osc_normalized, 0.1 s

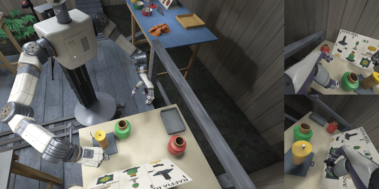R 672 -348 161, 0 0 -100, 72 70 0, 12, tips 15 31 125, 24 59 126, 6 59 125, -10 42 56, -22 42 51. L 625 -1 228, 8 -71 -70, -99 -11 0, 76, tips 15 -1 125, 24 -92 126, 6 -92 125, -10 -40 66, -22 -39 60. Camera 925 -374 906, -37 48 -80, 76 65 4

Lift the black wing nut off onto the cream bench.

[0.000, -0.001, -0.084, 0.001, 0.001, 0.110, 1.00, 0.000, 0.000, 0.000, 0.000, 0.000, 0.000, 0.000, 0.000, 0.000, 0.000, 0.000, 0.000, 0.000, 0.000, 0.000, 0.000, 0.000, 0.000, 0.000, 0.000, 0.000, -0.59, 0.000, 0.000, 0.000, 0.000, 0.000, 0.000, 0.000, 0.000, 0.000, 0.000, 0.000, 0.000, 0.000, 0.000, 0.000]
